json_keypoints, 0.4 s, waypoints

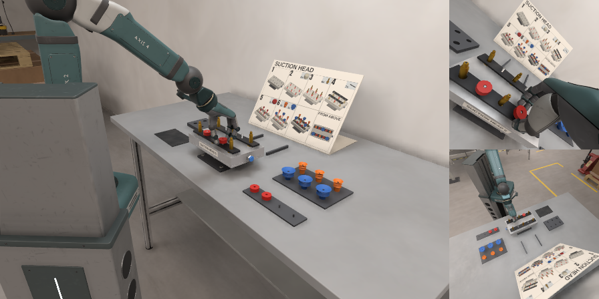R 298 -336 103, 0 0 -100, 54 -84 0, 28, tips 14 25 124, 24 68 126, 6 67 125. Base. Camera -639 -385 511, 90 4 -43, 4 -100 -1
{"arm": {"points": [297.8, -335.8, 223.3, 285.2, -315.6, 103.3, 311.1, -355.5, 103.3], "thumb": [13.9, 25.1, 124.5], "index": [24.1, 67.9, 125.6], "middle": [6.0, 67.4, 125.5]}, "base": [0.0, 0.0, 0.000]}

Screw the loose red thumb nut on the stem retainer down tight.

{"arm": {"points": [299.3, -338.4, 223.7, 286.1, -317.0, 103.8, 313.5, -359.0, 103.7], "thumb": [14.0, 24.6, 124.5], "index": [24.2, 69.4, 125.7], "middle": [6.0, 70.2, 125.5]}, "base": [0.2, -0.1, 0.000]}
